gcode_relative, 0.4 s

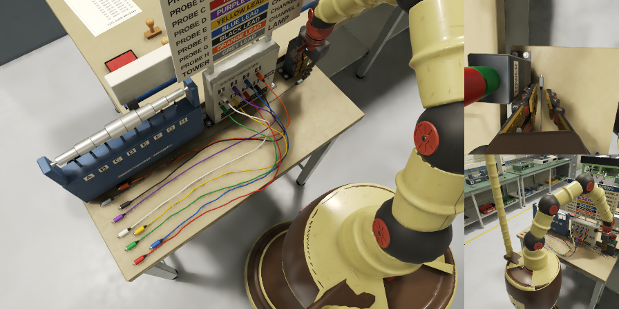R 571 -280 80, 6 -5 -100, -99 -8 -6, 19. Camera 146 345 986, 32 -25 -92, -58 -81 2

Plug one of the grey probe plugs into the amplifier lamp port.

G91 G1 X0.6 Y-1.5 Z-10.8 A0.1 B-0.2 C-3.6 S19.2
